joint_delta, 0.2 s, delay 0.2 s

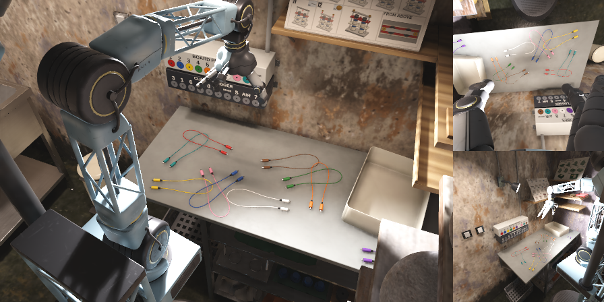R joints -8 -5 -11 107 -1 70 -94, 555 -24 541, 12 0 -99, -3 100 0, 140, tips 0 -83 176, 30 124 158, 0 80 179, -30 124 158. Torso joints 595. Base. Camera -249 -486 1239, 59 37 -72, 52 -85 -2

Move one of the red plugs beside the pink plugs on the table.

R450482577575472290612473t500512500i500500500m500482499r500500500 B500500500
